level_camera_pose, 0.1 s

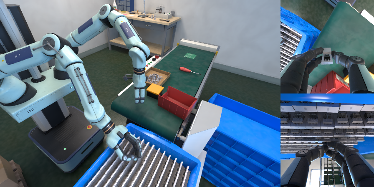R 0 645 309, 68 63 -37, 52 -6 85, 0, tips 0 -8 176, 15 9 179, -15 5 176. L 9 536 604, 2 100 -4, -8 4 100, 17, tips 0 20 176, 15 -19 178, -15 -20 178. Camera 1381, 2 64 77, 100 -3 0
R500661327568563463552494585000t500500500i500500500m500500500 L502634401502600496492504600017t500500500i500500500m500500500

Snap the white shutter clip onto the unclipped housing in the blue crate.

Rt500506497i500492497m500498499 L502634401502600496492504600003t500477489i500517493m500517494
